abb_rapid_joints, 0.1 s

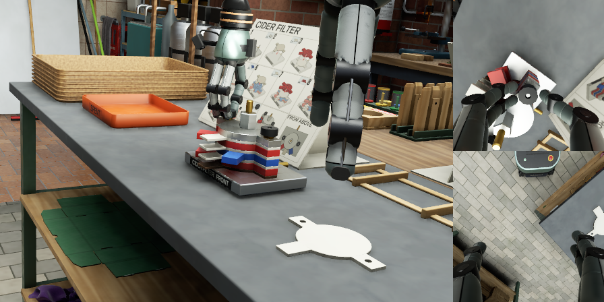R joints 43 -17 72 -13 -115 -84, 599 -108 230, 0 0 -100, 0 100 0, 126, tips 0 -75 146, 12 74 147, -12 74 147. L joints 5 49 86 48 -92 -111, 436 519 112, 0 0 -100, 30 95 0, 33, tips 0 26 145, 12 -24 147, -12 -24 146. Torso joints 813. Base. Camera 572 -516 317, -12 96 -27, 99 15 9
T_ROB_R: MoveAbsJ [42.9,-16.7,71.8,-13.4,-115.2,-84.3], vmax, fine, tool0;
T_ROB_R: g_MoveTo 126.1;
T_ROB_R: Set_thumb [0.0,-74.9,145.6];
T_ROB_R: Set_index [11.5,73.7,146.7];
T_ROB_R: Set_middle [-11.5,73.7,146.7];
T_ROB_L: MoveAbsJ [5.3,48.6,85.8,48.4,-92.4,-110.7], vmax, fine, tool0;
T_ROB_L: g_MoveTo 32.6;
T_ROB_L: Set_thumb [0.0,25.6,145.3];
T_ROB_L: Set_index [11.5,-24.4,146.8];
T_ROB_L: Set_middle [-11.5,-23.9,146.2];
Set_torso [813.2];
Set_base [0.0,0.0,0.0];

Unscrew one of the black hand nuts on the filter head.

T_ROB_R: Set_index [11.5,73.6,146.8];
T_ROB_R: Set_middle [-11.5,73.6,146.8];
T_ROB_L: MoveAbsJ [5.5,48.5,85.7,48.3,-92.6,-138.8], vmax, fine, tool0;
T_ROB_L: Set_thumb [0.0,25.2,145.4];
T_ROB_L: Set_index [11.5,-24.2,146.3];
T_ROB_L: Set_middle [-11.5,-23.6,146.1];
Set_base [-0.2,0.1,0.0];
